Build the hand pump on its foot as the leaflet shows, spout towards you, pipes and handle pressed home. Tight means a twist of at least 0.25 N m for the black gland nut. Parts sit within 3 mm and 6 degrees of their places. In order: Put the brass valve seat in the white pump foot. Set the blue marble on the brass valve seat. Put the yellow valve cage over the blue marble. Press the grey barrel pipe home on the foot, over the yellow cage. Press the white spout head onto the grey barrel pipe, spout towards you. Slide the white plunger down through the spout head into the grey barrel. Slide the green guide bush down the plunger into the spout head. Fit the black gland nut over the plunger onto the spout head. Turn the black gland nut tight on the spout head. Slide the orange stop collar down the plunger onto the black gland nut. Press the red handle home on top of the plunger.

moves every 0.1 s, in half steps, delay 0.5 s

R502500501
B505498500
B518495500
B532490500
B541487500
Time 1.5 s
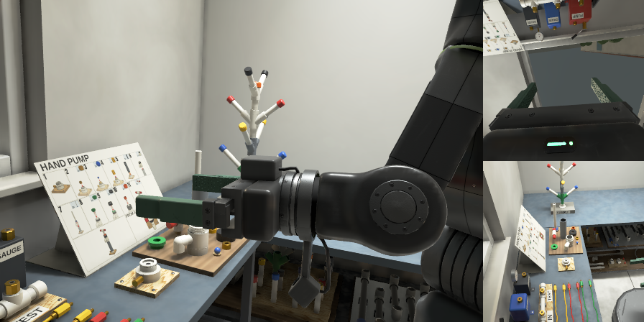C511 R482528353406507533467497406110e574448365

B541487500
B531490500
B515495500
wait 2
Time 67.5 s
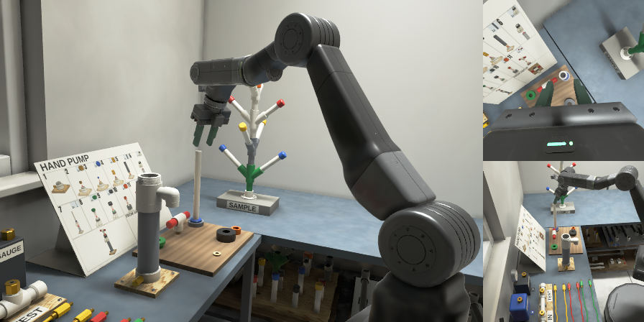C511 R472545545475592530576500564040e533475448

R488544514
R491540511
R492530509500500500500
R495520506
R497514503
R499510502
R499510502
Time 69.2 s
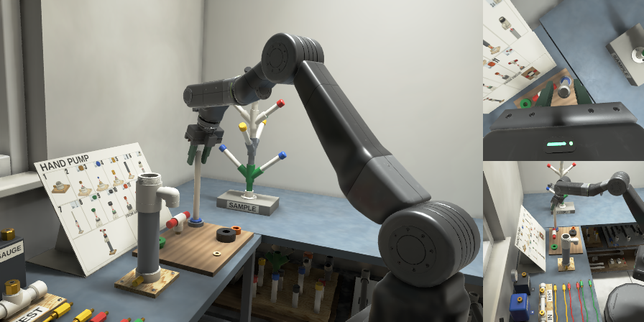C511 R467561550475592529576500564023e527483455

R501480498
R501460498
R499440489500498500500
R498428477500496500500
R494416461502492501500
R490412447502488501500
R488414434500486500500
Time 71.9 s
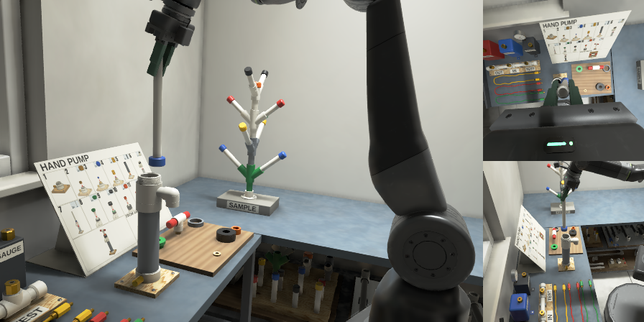C511 R450493465464592514536500593019e548452406

hold
hold
hold
hold
hold
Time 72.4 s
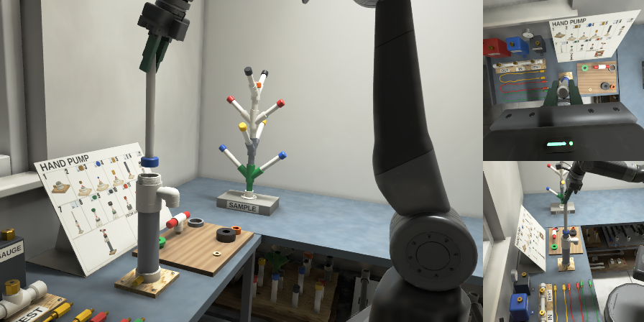C511 R450493460464592513535501594019e549451404

hold
R503500500
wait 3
R503508500
R504516498
R504516498
R503512500503502500500
R503510500
R504508498500500500500
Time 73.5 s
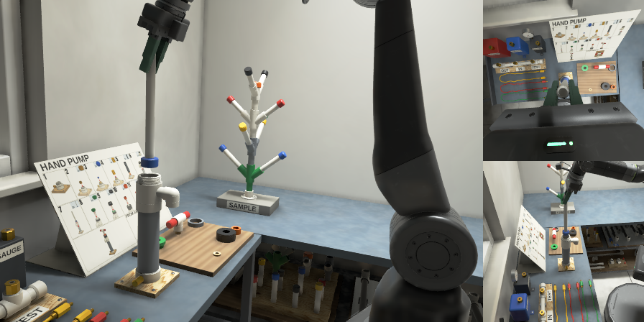C511 R449495460464592513535501594019e549451404

R503508500
R503510500
R501512498
R503514500
R503520500
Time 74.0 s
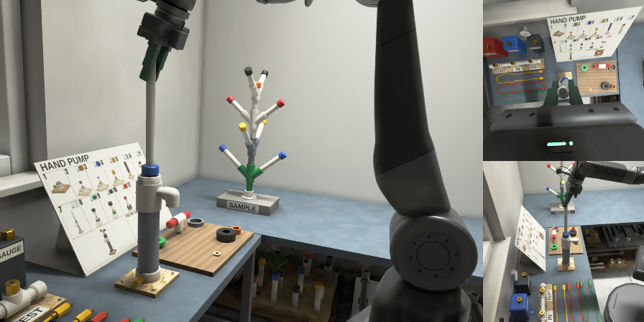C511 R450499460464592514536500593019e550451404

R503528500
R503542500
R503554500
R503562500
R504566501
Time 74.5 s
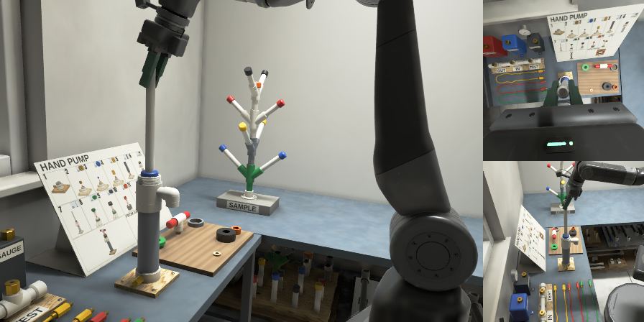C511 R450504460464592514536500593019e550451404

R504568501
R503566500
R504566498
R504564498
R503554500
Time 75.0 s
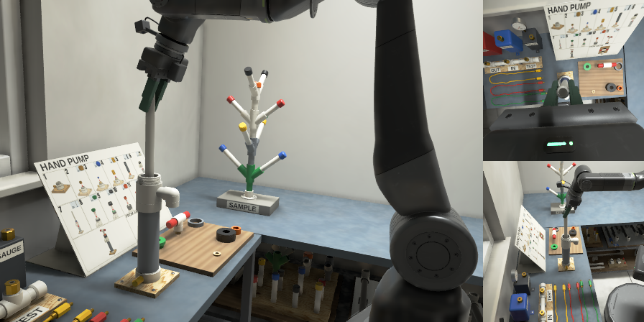C511 R450518460464592514536500593019e549451404

R503542500
R503530500
R504520498
R504514498
R503510500
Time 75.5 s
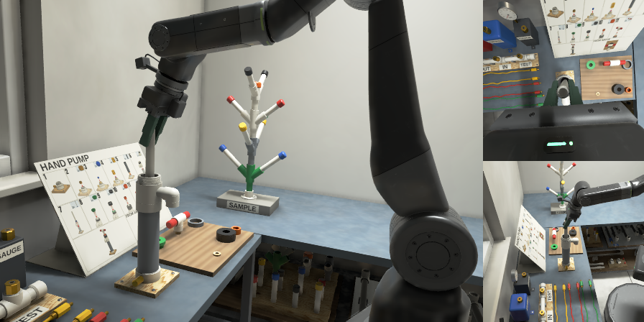C511 R450536460464592514536500593019e546453406

R503508500
R503508500
hold
hold
R503500500500500500517
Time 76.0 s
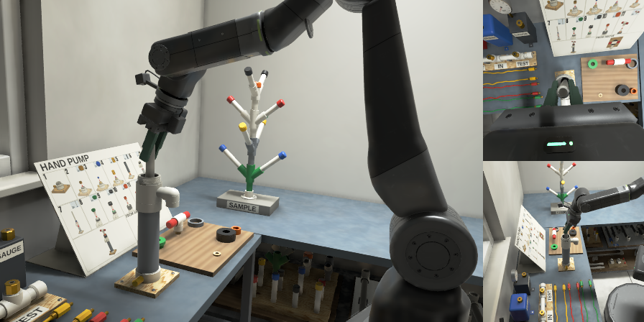C511 R450542460464592514536500593019e544453406

hold
hold
hold
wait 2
R503494500
R503478500
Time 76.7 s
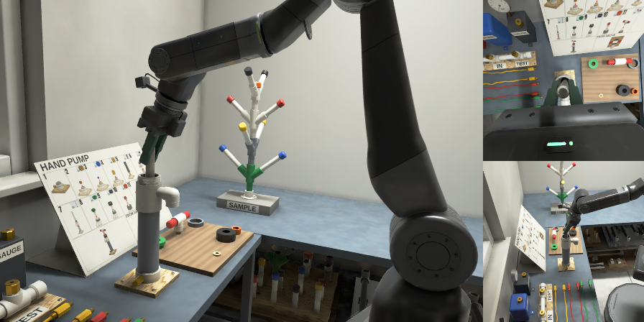C511 R450543460464592514536500593027e543454406

R503460500
R501450498
R500448503
R489458522500498500500
R478476544
R476514566500496500500
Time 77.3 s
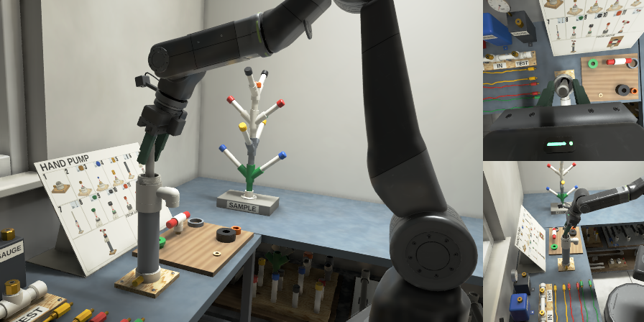C511 R450539460464592514536500593036e545453406

R481548575500494500534
R492570574500492500500
R500578568500492500500
R505584559500494500500
R507588553500494500500
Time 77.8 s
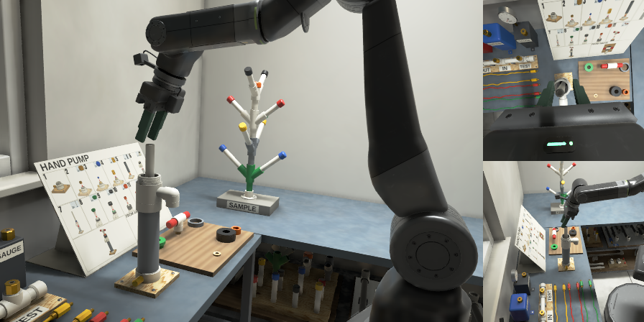C511 R446532469464592513534500594036e541455410

R511590549501492498500
R513594543503492500500
R514596536502492501500
R515598531500492500500
R514598530500494500500
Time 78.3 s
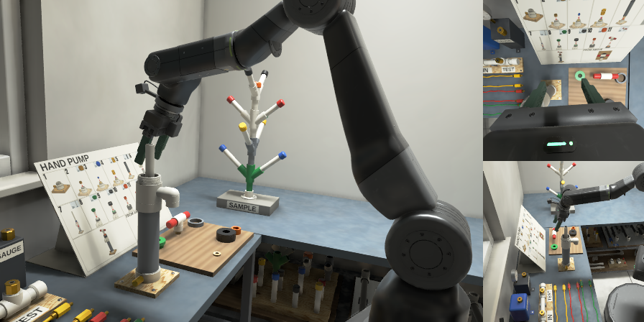C511 R445555487464593510527500596070e529464423

R511598525500494500500
R510594519
R507584514500496500500
R503558505
R500532503
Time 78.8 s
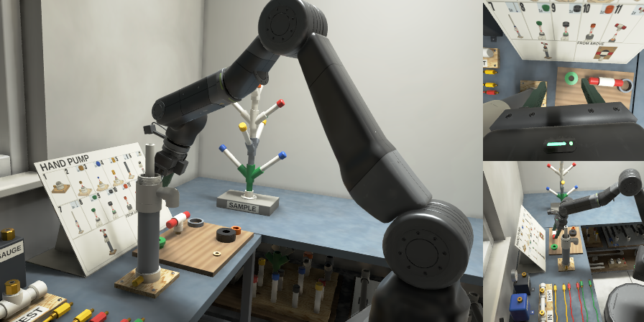C511 R448582497463593508520500598070e520475436

R502514501
R502508501
hold
R501500498
hold
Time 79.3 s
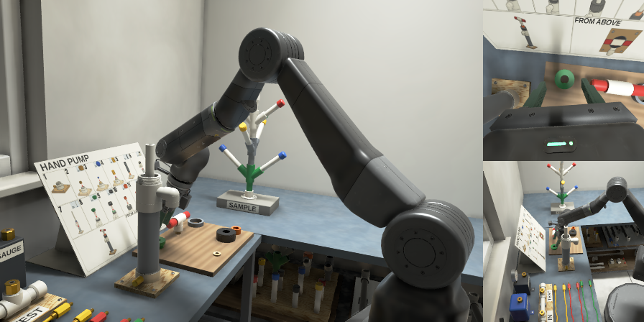C511 R449601501463593506517500599070e514485443

hold
hold
R496510499
R492522501
R492522501
R494516500
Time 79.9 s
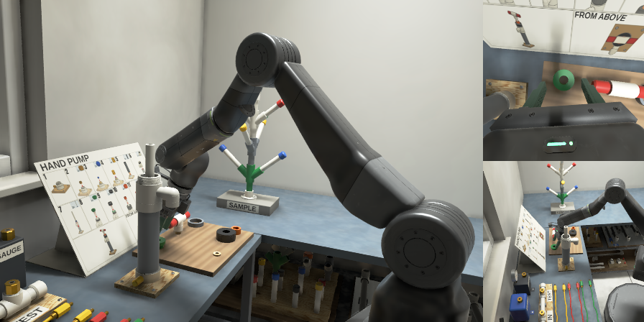C511 R449603501463593506517500599070e514485443

R496512499
R496510499
R497504500
hold
hold
R503498500500500500460
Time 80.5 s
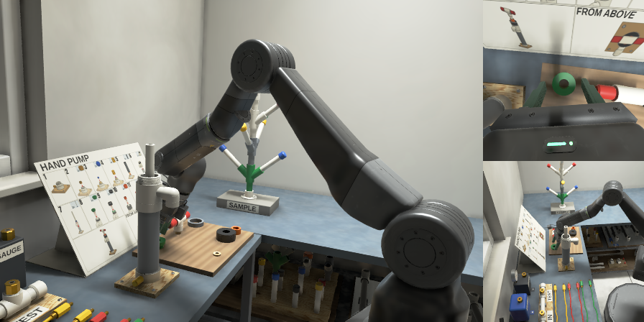C511 R447608501464593506517500599070e511489445

R503498500500500500460
R501498498500500500460
hold
R501498498500500500460
R503498500500500500490
R503498500500500500490
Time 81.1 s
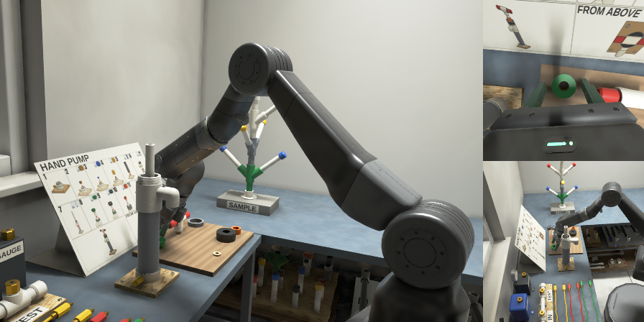C511 R446609501463593506517500599064e510490445

R501498498500500500490
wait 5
R503478500
R503454497
R504430493500502500500
R502414488500504500500
R501404483500504500500
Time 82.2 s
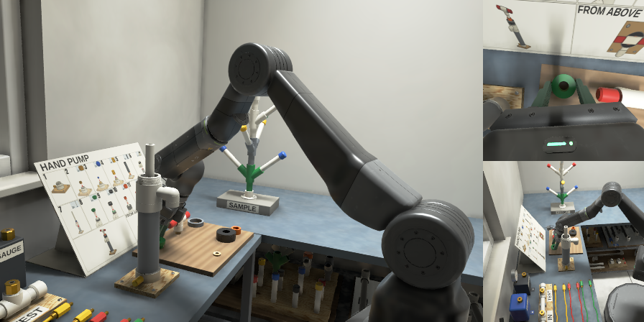C511 R446609501464593506517500599048e510490445

R503402479500506500500
R504402477500506500500
R506402474500506500500
R505402470500506500500
R504404467500506500500
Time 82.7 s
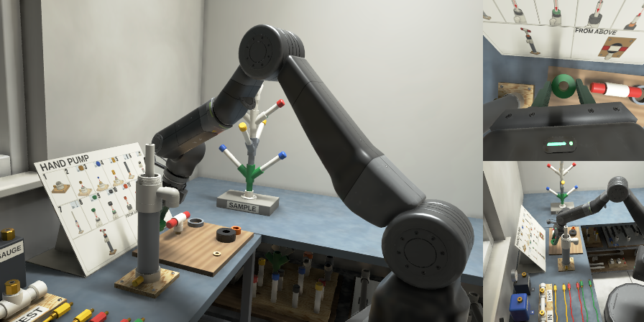C511 R446590499464593507519500598048e517479439

R504406464500506500500
R505408460500508500500
R506408456500508500500
R506410453500506500500
R506414450500506500500
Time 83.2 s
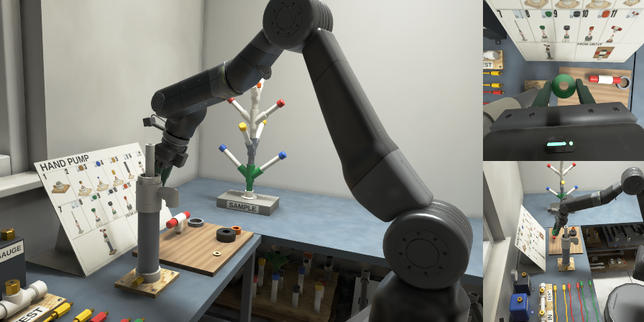C511 R447563491464593510525500597048e527467427

R507416446500506500500
R509420440500506500500
R509426434
R509440434500502500500
R507458440500502500500
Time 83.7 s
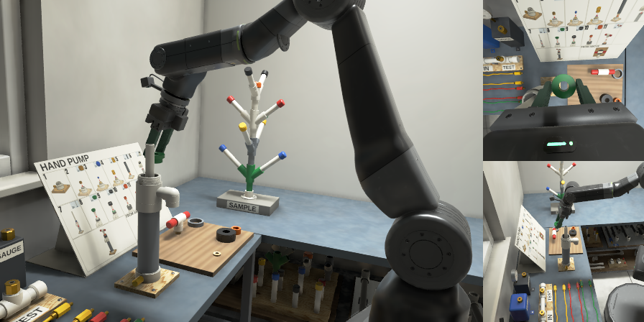C511 R448539479465593512532500595048e538458416

R507486461
R504508483
R501514496
R501510498
hold
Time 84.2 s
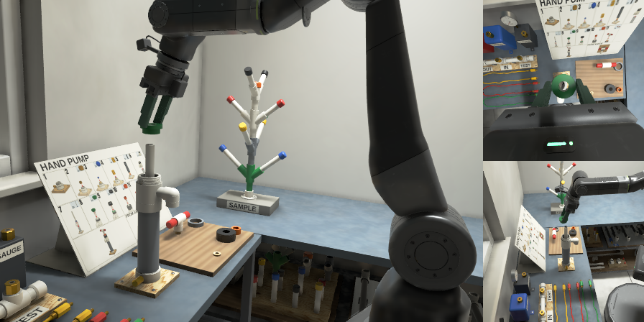C511 R450521461466593514535499593048e548452405

hold
hold
hold
hold
R503508497
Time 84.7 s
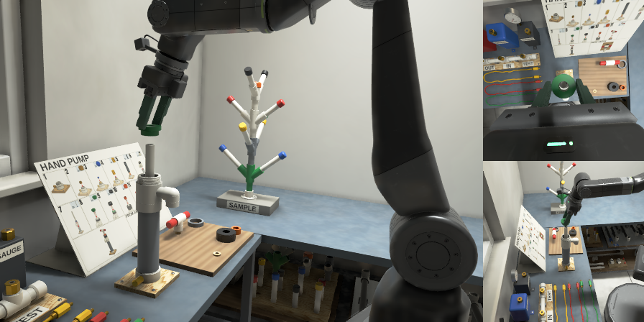C511 R450523460466593514535499594048e548452405

R504518495497502500500
R504518498
R503512500500500500500
R503508500
R504508498
R503508500
R503508500
R503510500
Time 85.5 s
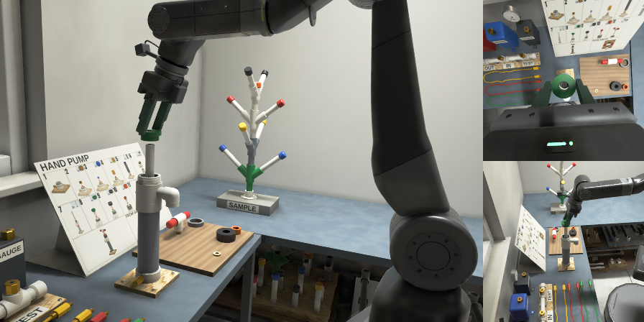C511 R450527459466593513536500593048e548452405

R503512500
R501516498
R501522498
R504536498
R503546500
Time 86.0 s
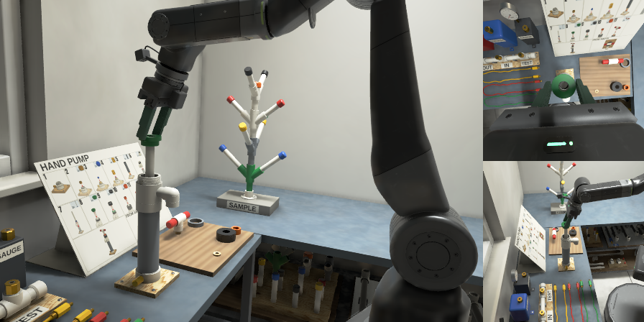C511 R451530459466593513536500593048e547452405

R501546498
R501542498
R504534498
R503524500
R503516500
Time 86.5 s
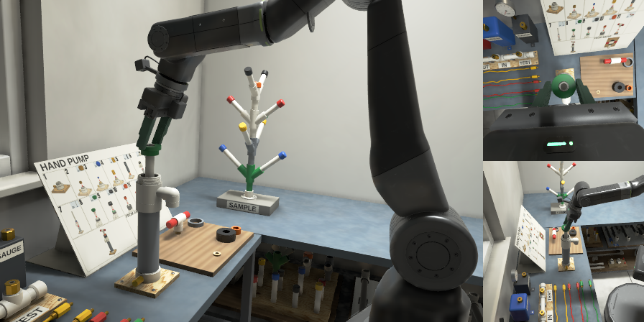C511 R451537459466593513536500593048e545453406

R503510500
R504512498
R504516498
R504520498
R504520498
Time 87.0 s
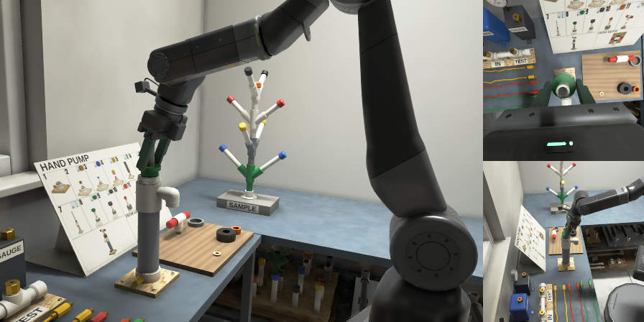C511 R450547459466593513536500593048e542454407

R504520498
R504524498
R503526497
R503528497
R501526498
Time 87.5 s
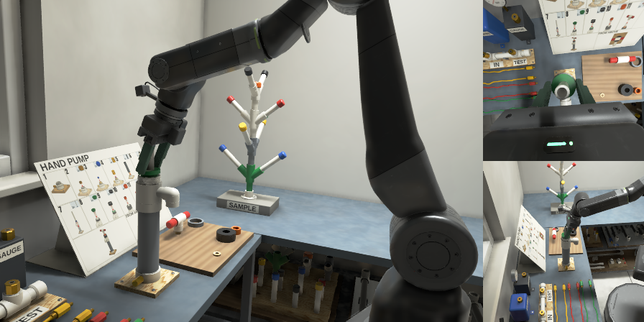C511 R450548460465592514536500593048e542454407

hold
hold
R503512497
R504502498498500496517
R504498498
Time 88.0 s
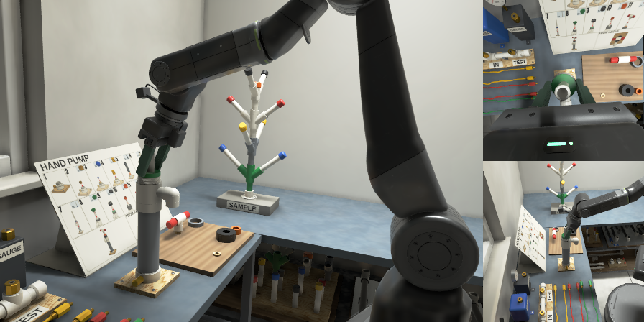C511 R450549459464592514536500593048e541454407

hold
hold
hold
hold
R503494500
R507478501
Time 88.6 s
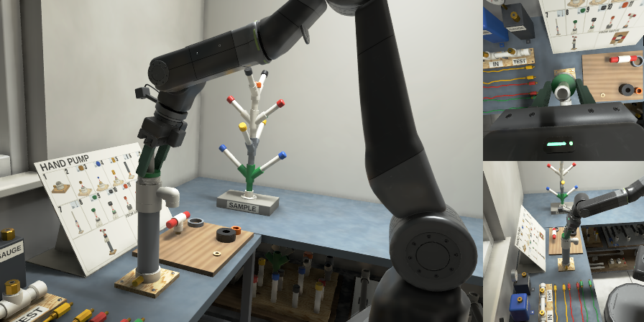C511 R450549459465593513536500593050e541455407

R519464503498498499500
R548476515498496496500
R576500528498492493500
R587522540496488492500
R583538547498488490514
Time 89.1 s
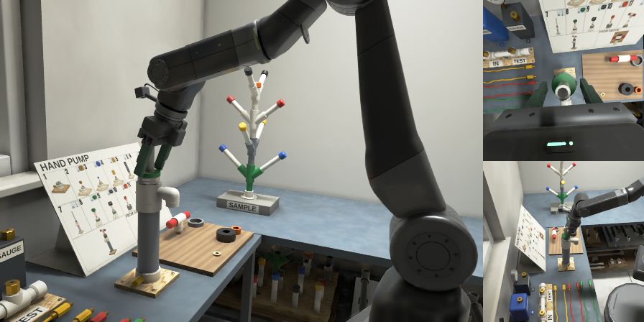C511 R451547459466593513536500593065e542454407

R577550552496486489500
R571554555498484487500
R566556561498484487500
R559558563499486486500
R552558568499486486500
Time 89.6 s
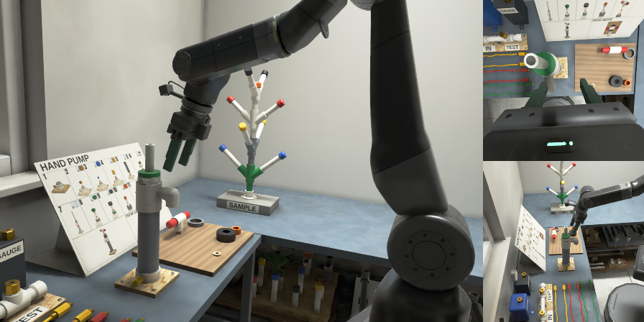C511 R469549468471595508528500596065e550452409

R547560569499484486500
R541562572499484486500
R537562574499484486500
R530562576500486487500
R523562575502486488500
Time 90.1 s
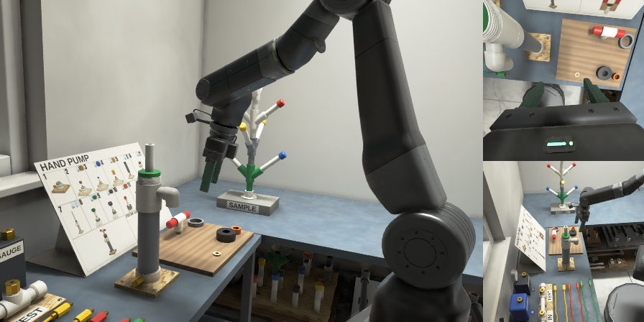C511 R487566487483599502512500599079e544457422

R517564575502486488500
R510566574501488490500
R504568564501492493500
R500564550503494497500
R498546530
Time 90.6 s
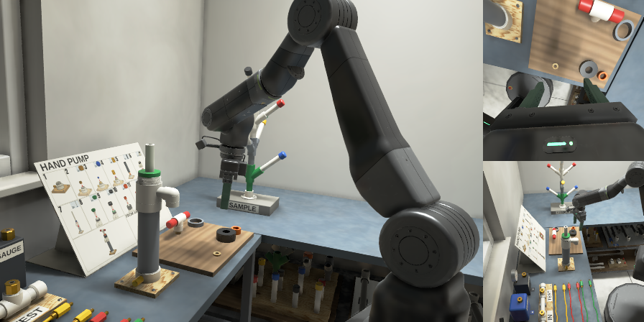C511 R495584508495600499497501600079e535469441

R498528512
R499514502
R500506500
R501502498
hold
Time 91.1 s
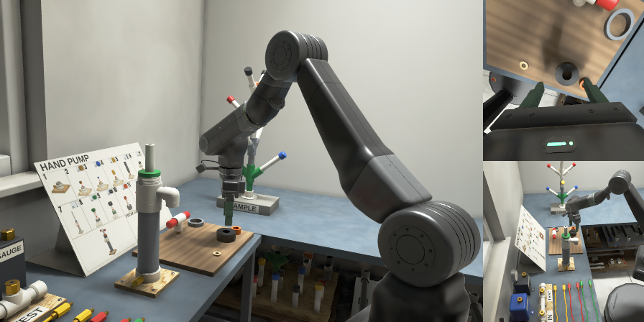C511 R496600522500600500491500600079e528484456

hold
hold
hold
hold
hold
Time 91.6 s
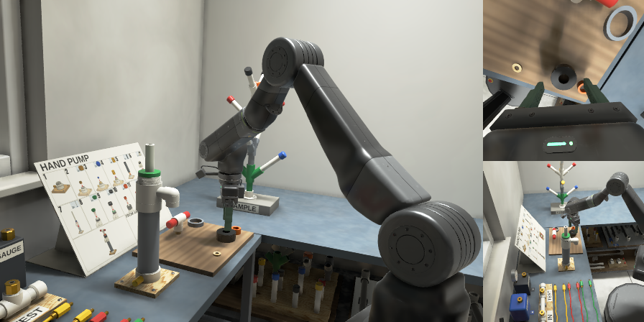C511 R496602522500600500491500600079e527485457

R498500499
hold
R500498497
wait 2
R500518500
R500536500500500497500
R500536500
R501524498
R501518498
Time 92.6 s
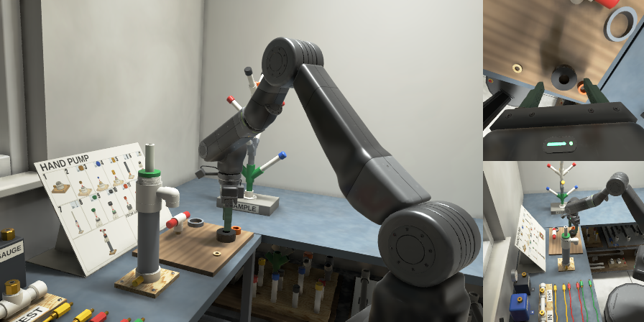C511 R495602522500600500491500600079e527485457

R501514498
hold
hold
R501498498500500500460
R501500498500500500460
